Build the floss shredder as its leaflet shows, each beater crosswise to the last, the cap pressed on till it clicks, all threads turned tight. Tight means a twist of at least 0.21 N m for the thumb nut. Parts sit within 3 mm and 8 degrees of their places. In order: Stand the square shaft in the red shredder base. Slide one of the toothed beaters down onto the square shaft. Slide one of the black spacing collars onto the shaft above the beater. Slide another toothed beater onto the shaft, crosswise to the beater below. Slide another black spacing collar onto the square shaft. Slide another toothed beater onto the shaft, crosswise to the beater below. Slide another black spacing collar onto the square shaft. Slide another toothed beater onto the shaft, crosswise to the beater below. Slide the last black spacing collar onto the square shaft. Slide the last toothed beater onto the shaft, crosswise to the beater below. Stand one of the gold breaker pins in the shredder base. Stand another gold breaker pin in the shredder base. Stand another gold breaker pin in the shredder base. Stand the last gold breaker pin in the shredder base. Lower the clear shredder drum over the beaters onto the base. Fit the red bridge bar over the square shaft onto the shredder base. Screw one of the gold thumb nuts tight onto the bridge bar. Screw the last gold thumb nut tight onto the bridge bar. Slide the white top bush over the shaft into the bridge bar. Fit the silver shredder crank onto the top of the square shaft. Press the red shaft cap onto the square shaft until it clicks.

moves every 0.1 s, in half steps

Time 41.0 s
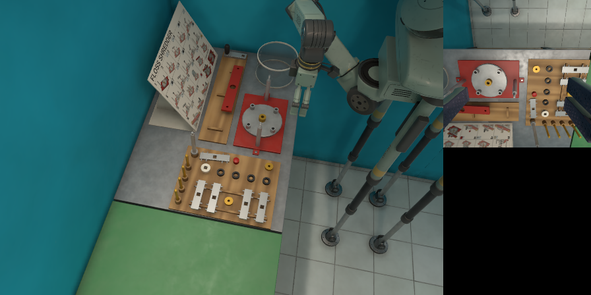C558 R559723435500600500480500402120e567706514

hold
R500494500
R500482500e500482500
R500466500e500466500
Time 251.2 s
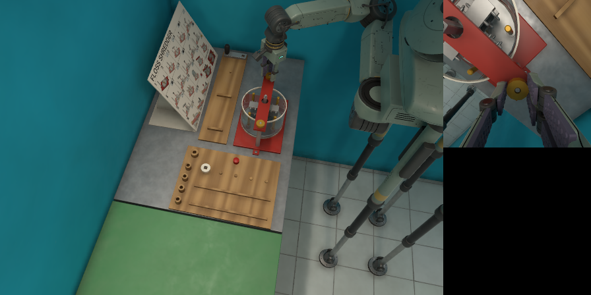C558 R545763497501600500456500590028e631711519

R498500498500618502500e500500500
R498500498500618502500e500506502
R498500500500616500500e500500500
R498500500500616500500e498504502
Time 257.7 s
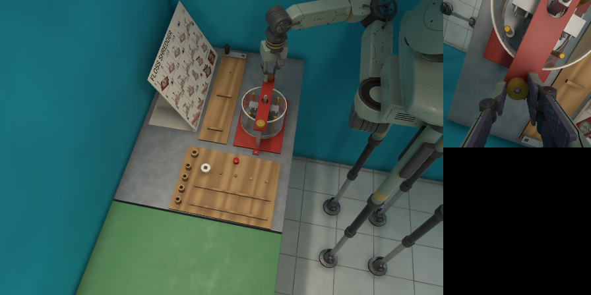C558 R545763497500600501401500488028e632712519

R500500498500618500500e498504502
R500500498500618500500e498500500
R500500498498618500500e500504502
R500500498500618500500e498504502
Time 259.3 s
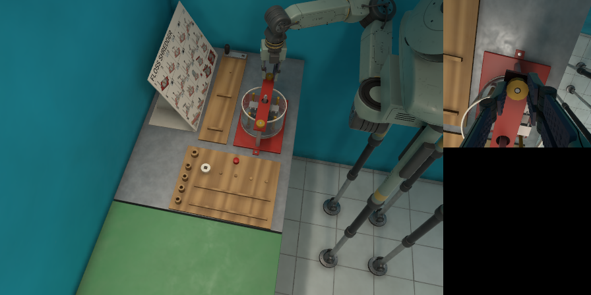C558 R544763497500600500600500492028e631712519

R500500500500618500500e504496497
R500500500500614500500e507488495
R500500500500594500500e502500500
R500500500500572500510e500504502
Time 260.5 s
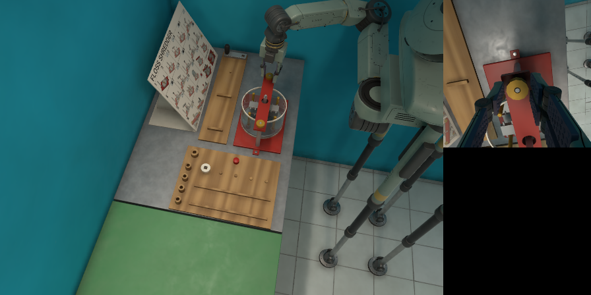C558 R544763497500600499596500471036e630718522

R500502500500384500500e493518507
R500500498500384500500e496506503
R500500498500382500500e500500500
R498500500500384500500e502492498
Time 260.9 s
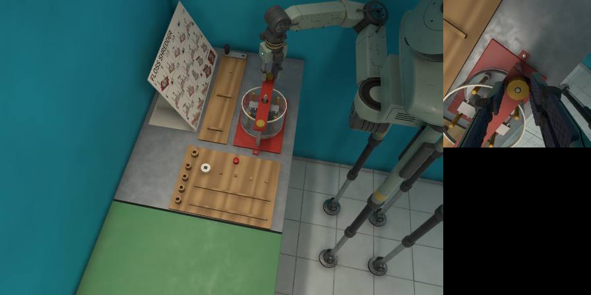C558 R544764497500600500586500551036e629721523

R500500500500382500500e502498500
R500500500500382500500e502498500
R500500498500382500500e500504502
R500500500500382500500e502498500
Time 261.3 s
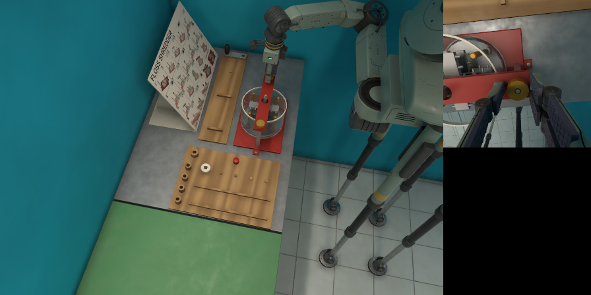C558 R544763497501600500520500598036e629720523

R502500500500382500500e502504502
R502500500500384500500e504500499
R500500500500382500500e502504502
R500500500500384500500e504492497
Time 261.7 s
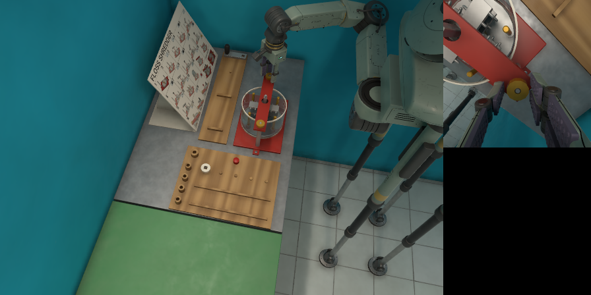C558 R544763497500600500440500580036e629721523

R500500500500382500500e500500500
R502500500500382500500e504498499
R500500500500382500500e498508502
R500500502500382500500e502500500
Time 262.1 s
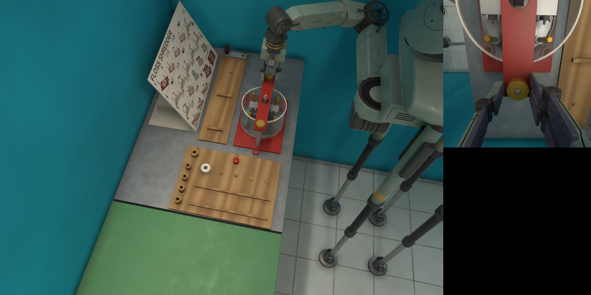C558 R545764497500600500400500509036e629721523

R500500502500384500500e500502500
R500500502500384500500e504494497
R500500500500384500500e498502500
R500500500500382500500e500500500
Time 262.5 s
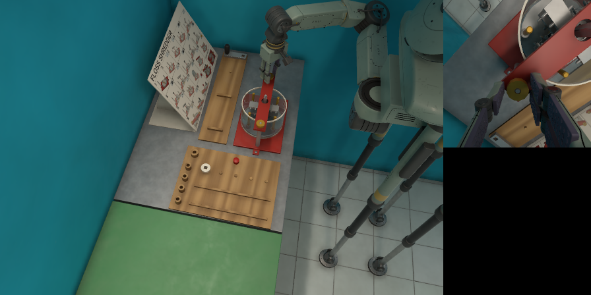C558 R545763497500600500426500433036e630721523

R498500500500380500500e498504502
R500500502500386500500e500496498
R500500500500410500500
R500500500500434500500
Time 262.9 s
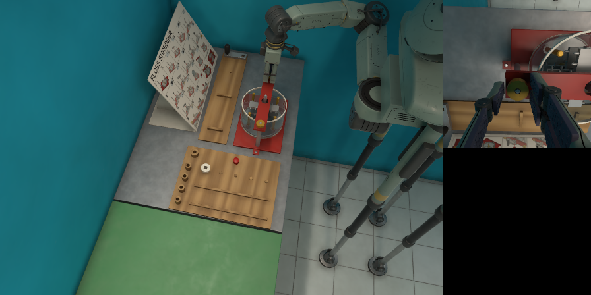C558 R545763497500600500488500401036e630721523

R498500500500464500500
hold
hold
R502500500500500500484
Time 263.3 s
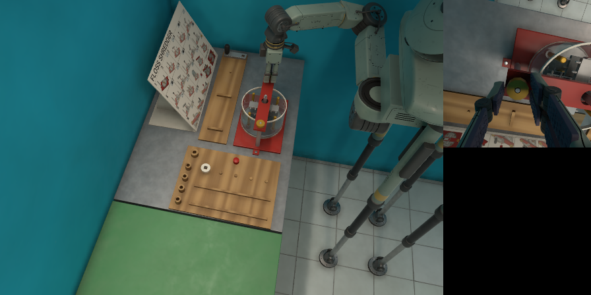C558 R544763497500600500499500400036e628723524

hold
R500500500
hold
hold
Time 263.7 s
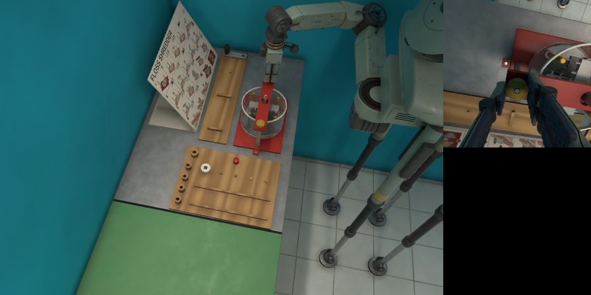C558 R545763497500600500499500400028e629724524

hold
hold
hold
R500500500500546500500e509472491
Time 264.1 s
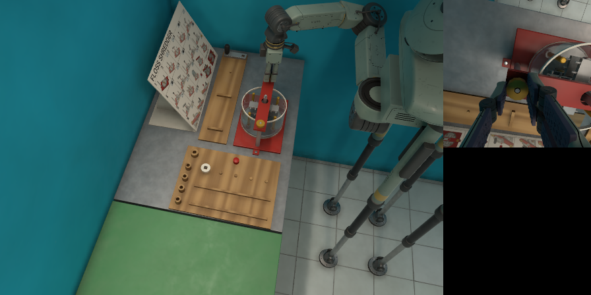C558 R544763497500600500496500400028e629724524

R500500500500592500500
R502500500500614500500
R502500500500616500500
R502500498500618500500e506472489
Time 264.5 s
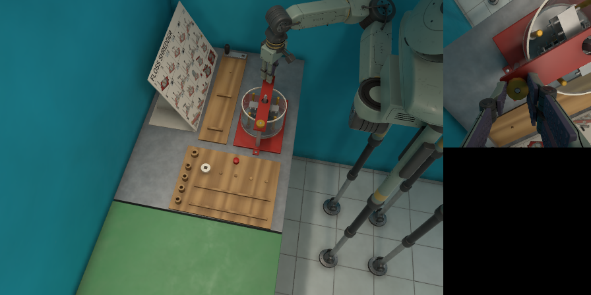C558 R545763497499600500425500434028e632714520

R500500498500616500500
R500500498500616498490e498494498
R500500498500620498500e496496499
R500500498500620500500e496506503
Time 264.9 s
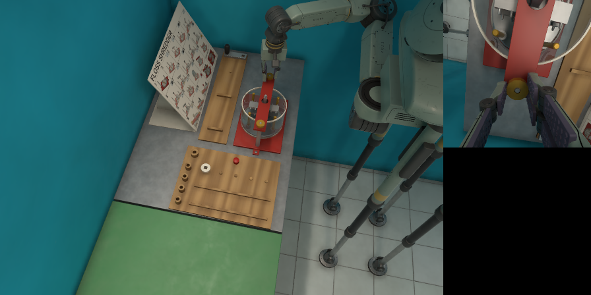C558 R545764497500600500401500511028e632712519

R500500498500618500500e498504502
R500500498500616500500e498500500
R500500498500620500500e498504502
R500500498500618500500e498504502
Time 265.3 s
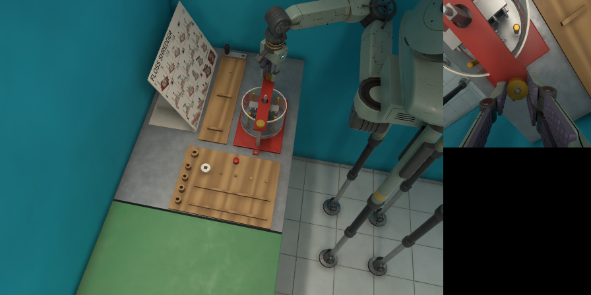C558 R545764497500600500442500581028e631712519

R498500498500616500500e498504502
R498500498500616500500e502494498
R498500498500616502500e502498500
R498500498500620502500e500504502
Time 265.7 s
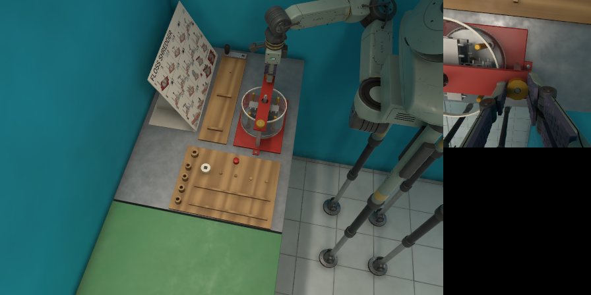C558 R545764497500600500520500598028e631712519

R498500500500616500500e500500500
R498500500500620500500e498504502
R498500500500620500500e502502502
R498500500500618500500e498504502
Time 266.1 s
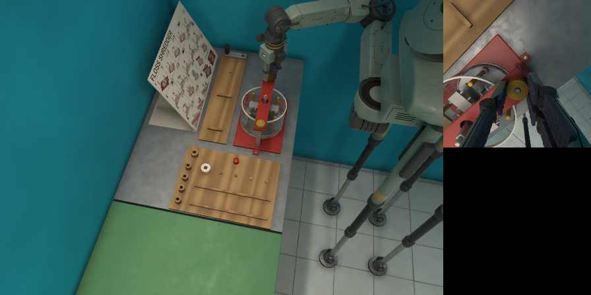C558 R544764497500600500586500550028e631712520

R498500500500620500500e502494498
R498500500500618500500e500496498
R500500500500618500500e500502500
R500500500500616500500e502500500
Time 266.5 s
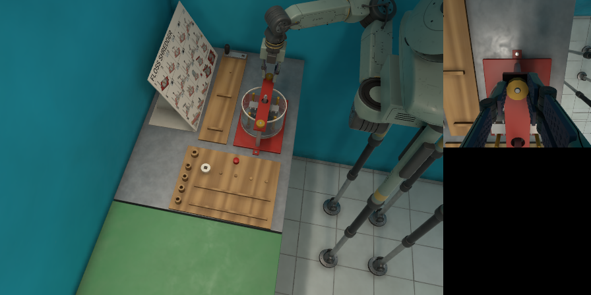C558 R544764497500600500595500469028e631712519

R500500500500612500500e502496498
R500500500500594500500e500500500
R500500500500570500510
R500500500500540500508
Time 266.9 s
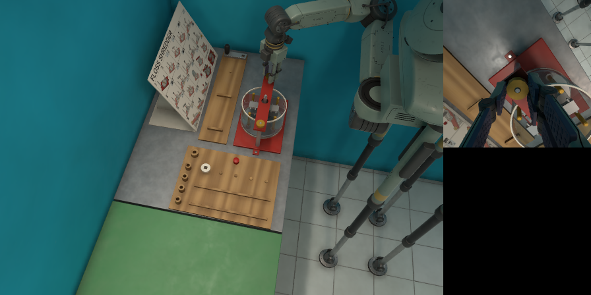C558 R544764497500600500561500421032e632711519

hold
hold
R500500502500492500500
R500500500500452500500e496528513
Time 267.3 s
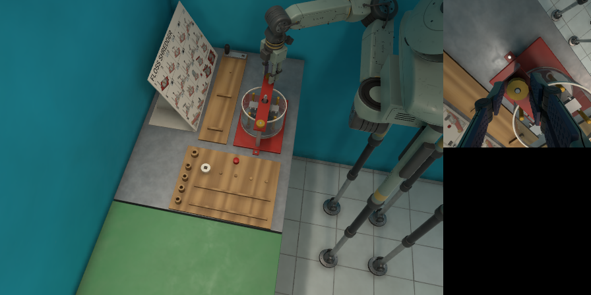C558 R544764497500600500562500422036e632710519

R500500500500410500500
R500502500500388500500
R500500500500384500500
R500500498500380500500e491520507
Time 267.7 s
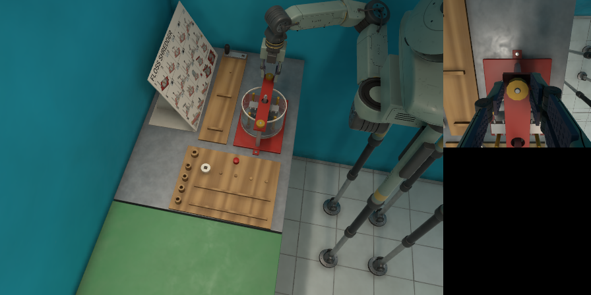C558 R544764497500600499599500489036e630720522

R500500498500384500500
R500500498500382500500e500498500
R500500500500382500500e500494498
R500500500502384500500e504490497
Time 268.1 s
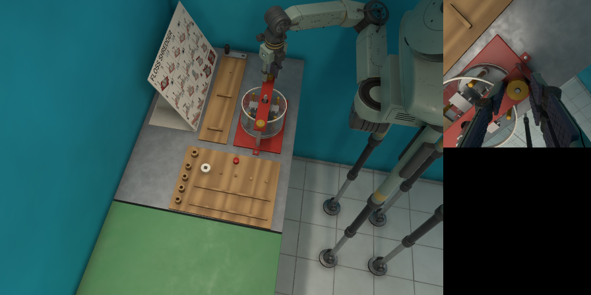C558 R544764497500600500575500566036e629720523

R500500498500382500500e498506502
R500500500500382500500e500500500
R500500500500384500500e500504502
R502500500500382500500e502498500
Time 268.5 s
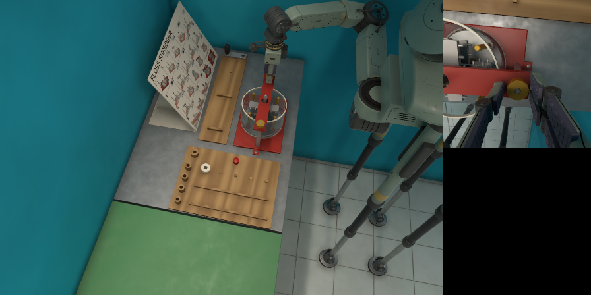C558 R544764497500600500501500600036e629721523

R500500500500380500500e504494497
R500500502500384500500e502496498
R500500500500384500500e502500500
R500500500500380500500e500504502
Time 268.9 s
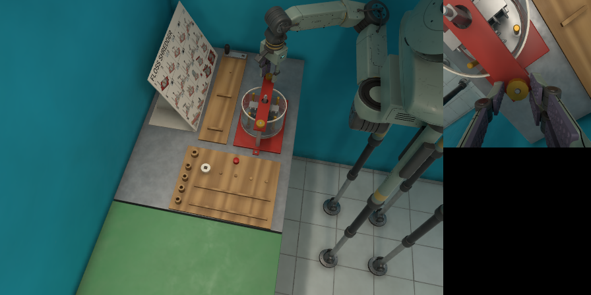C558 R544764497500600500427500568036e629720523

R502500500500382500500e502500500
R500500500500382500500e500506502
R500500502500382500500e502500500
R500500502500384500500e500502500
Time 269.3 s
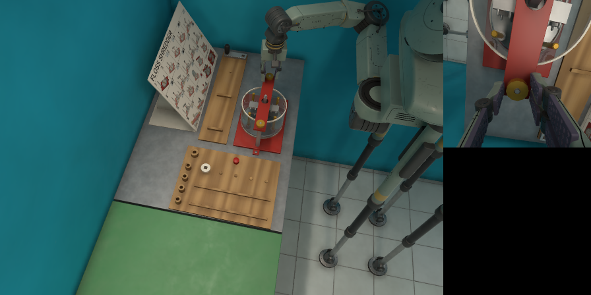C558 R545764497500600500400500491036e629721523

R500500502500380500500e504492497
R500500500500382500500e498504500
R500500500500384500500e500496498
R500500500500382500500e496508503
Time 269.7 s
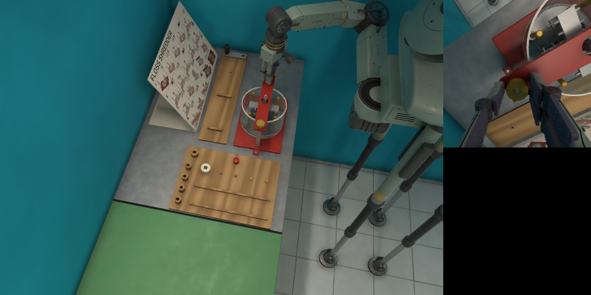C558 R545764497500600500440500420036e630721523

R500500500500386500500
R500500500500404500500e496508503
R498502500502430500500e502492498
R500500502502464500500
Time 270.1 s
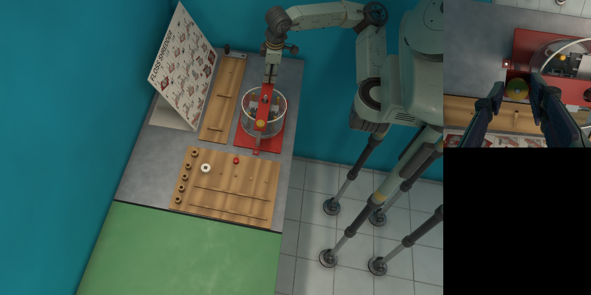C558 R544764497500600500496500400036e629722523

R500500500500486500500
hold
R500500500500500500484
hold
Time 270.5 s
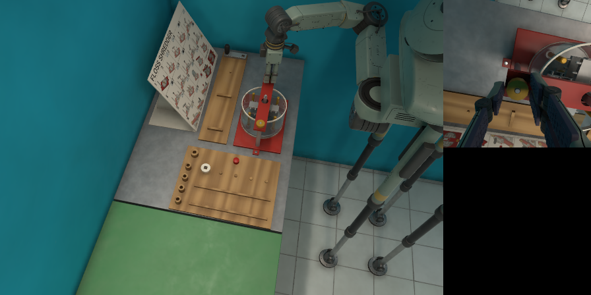C558 R544764497500600500499500400034e629723523

R500500500
hold
hold
hold
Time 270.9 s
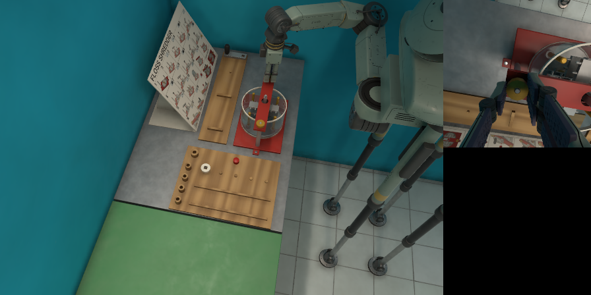C558 R544764497500600500499500400028e629723523

hold
hold
R500500500500544500500
R502500500500590500500e516458486
R502500500500614500500
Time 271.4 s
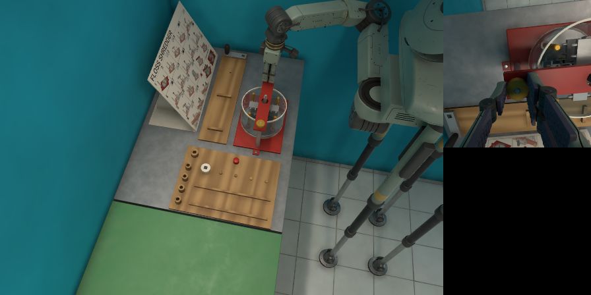C558 R544764497499600500461500408028e630719522

R502500500500614500500
R502500500500614500500e504474489
R502500498500614500500e501490496
R500500498500612500500e498500500
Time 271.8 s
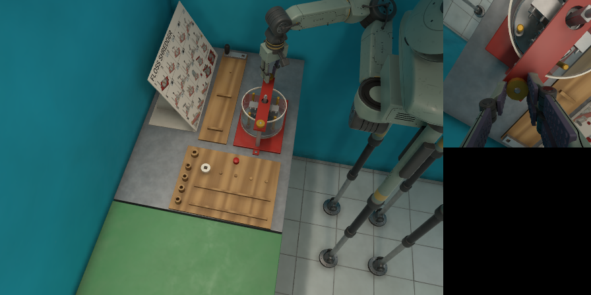C558 R545764497500600501406500465028e632713520

R500500498498614500500e500496498
R500500498498612500500e500500500
R500500498500612500500e498504502
R500500498500614500500e498500500
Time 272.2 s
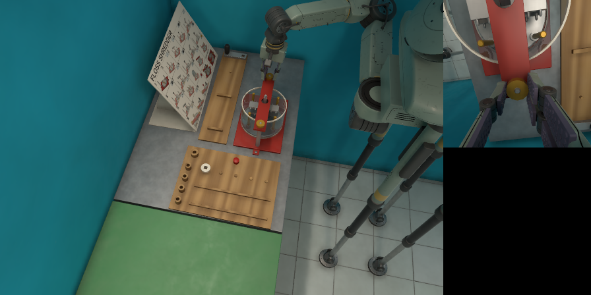C558 R545764497500600500410500543028e632712519

R500500498500614500500e498500500
R500500498500614500500e500496498
R500500498500612500500e498506502
R498500498500614500500e500494498
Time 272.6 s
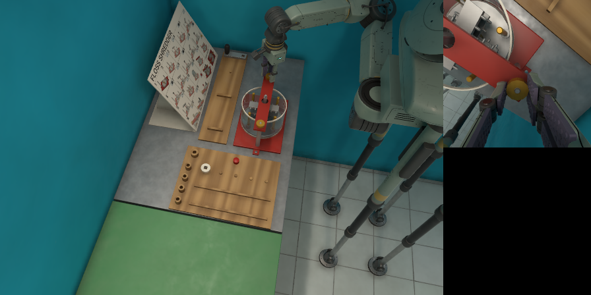C558 R545764497500600500468500595028e631712519

R498500498500614500500e498502502
R498500498500614502500e500498500
R498500500500610502500e498508502
R498500500500592500500
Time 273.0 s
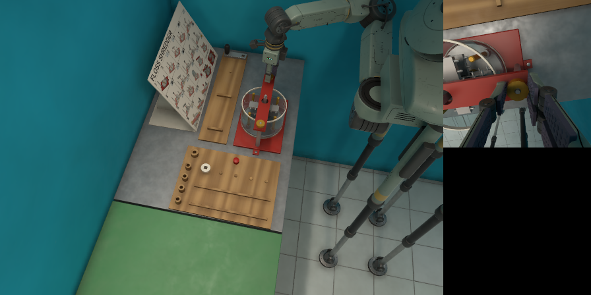C558 R544764497500600500544500590028e631712519

R500500500500570500500
R502500498500538500500
hold
hold
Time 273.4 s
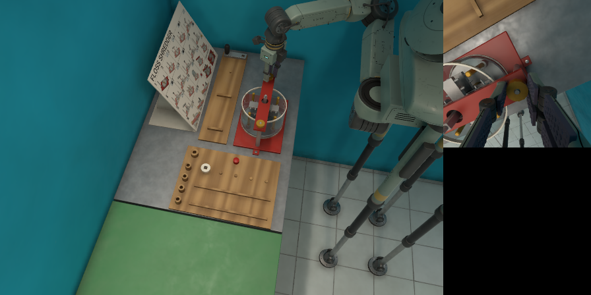C558 R544764497500600501563499578028e632710518

R500500498498502498510
R500500498498502500509
hold
R502500498500500500500
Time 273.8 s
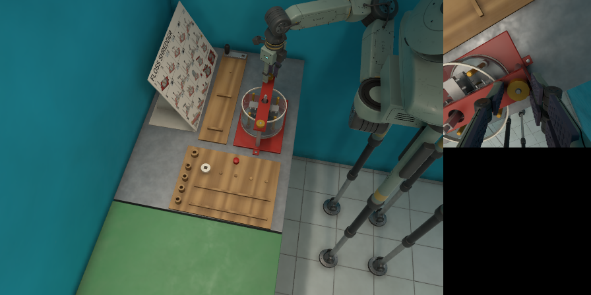C558 R544764497500600500564500577037e632710518

R500494500
R497472496e490504503
R493450491e479514509
R482458472500492500500e463510509
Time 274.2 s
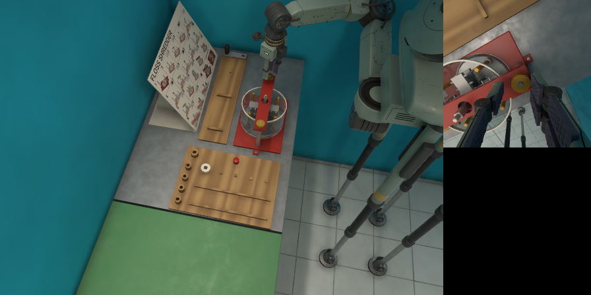C558 R543757495500600500563500577037e630711519

R467482454500484500503e448500504
R452504434500478500500
R442516420500476500504
R437522414500474500500
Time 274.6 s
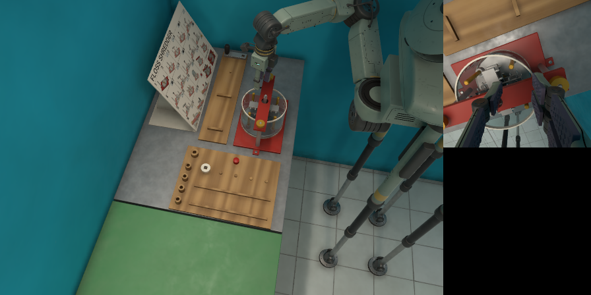C558 R533758481500600500550500586041e616710519

R437522412500472500500
R437522412500472500500
R439522412500474500504
R436524410498472502500e397514475
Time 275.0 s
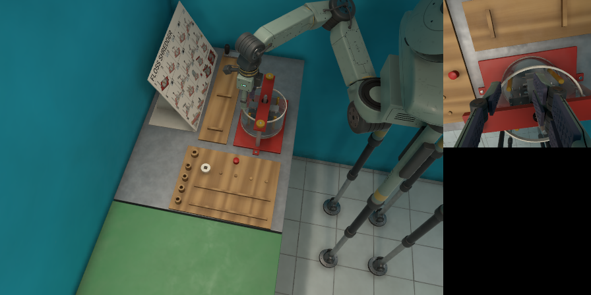C558 R520763463501600501533499595045e596709516

R437524412498472502500e391542475
R437530414498474502500e395548471
R439536416500476500500e403534460
R440540418500476502500
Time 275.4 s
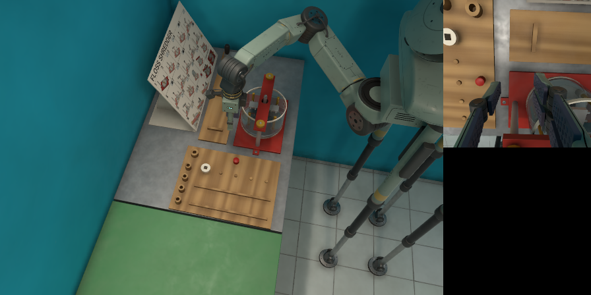C558 R507769446501600500514499599045e574717509

R441542418500474502503
R440546418498474502500
R440546418498474502503
R442544420498476502500
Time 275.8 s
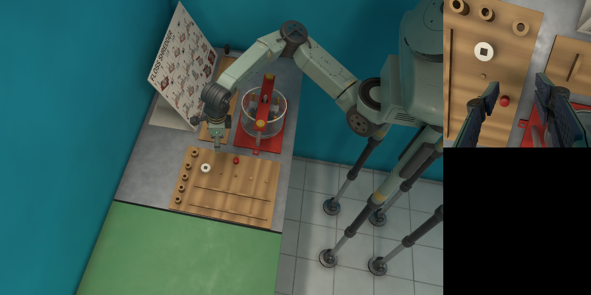C558 R495779428500600500496500600049e557721497

R444542421500476502500
R452536432500480502500
R462528449500484500500
R478514475
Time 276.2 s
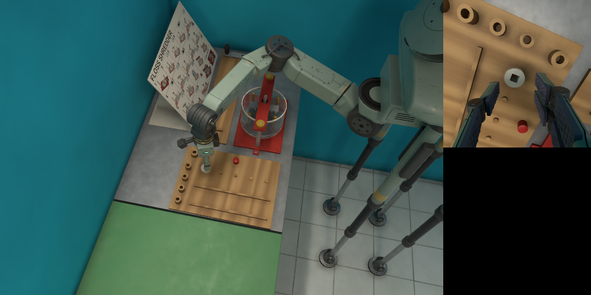C558 R486786416501600501483500598049e545726484

R493504493
R498500500498500502500
hold
R500502500
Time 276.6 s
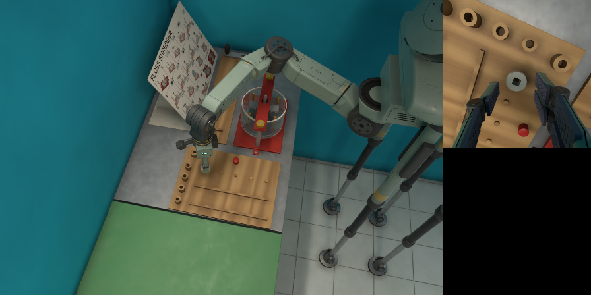C558 R485786415500600500482500598049e545727483

R502516500
R502532500
R502536502
R500528502
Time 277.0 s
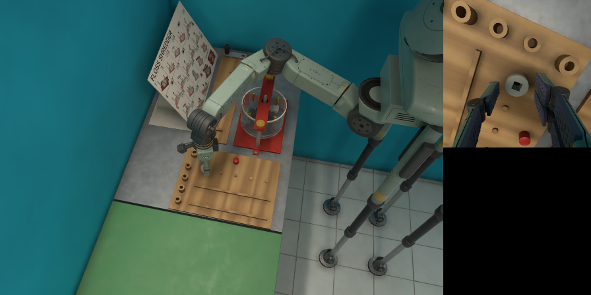C558 R486791415500600500482500598049e544729484

R500516500
R500512500
hold
hold
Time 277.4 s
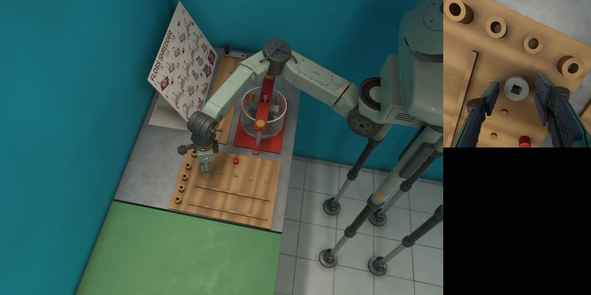C558 R486793416500600500482500598049e544730484

hold
R500500500500500500476
hold
hold
hold
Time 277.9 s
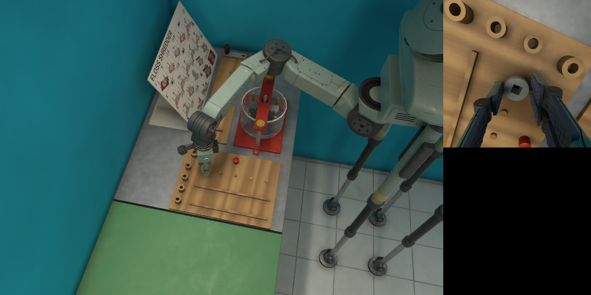C558 R485793415500600500482500598034e544730484

hold
hold
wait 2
R500500500500500500490
hold
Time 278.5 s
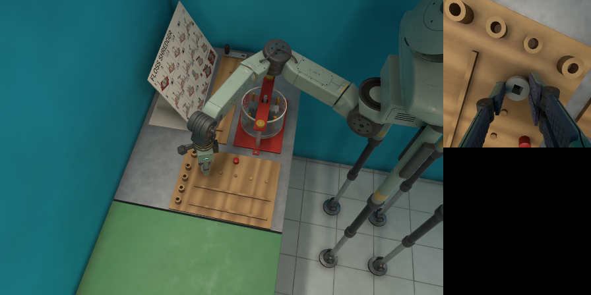C558 R485793415500600500482500598033e544730484

hold
hold
hold
R502478502
R505456505
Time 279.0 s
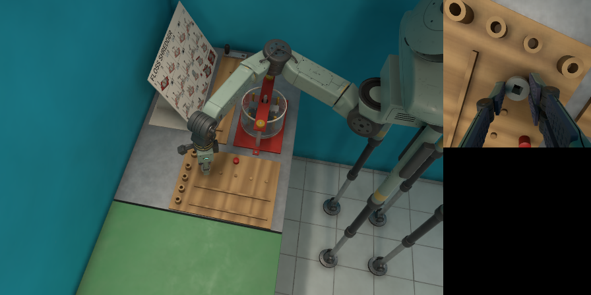C558 R486792416500600500482500598032e544730484

R519438519
R536436537
R554438555
R564442565
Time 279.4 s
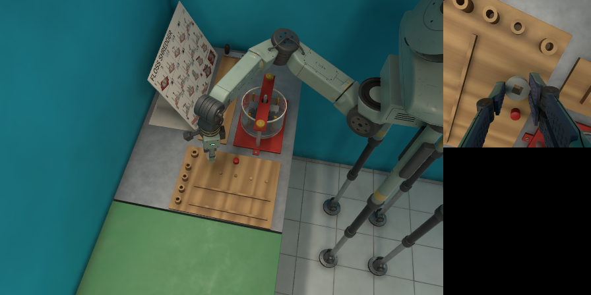C558 R492779422499600500482500598032e551723491

R569446571500498498500e566482565
R571444572
R569446573
R569444573
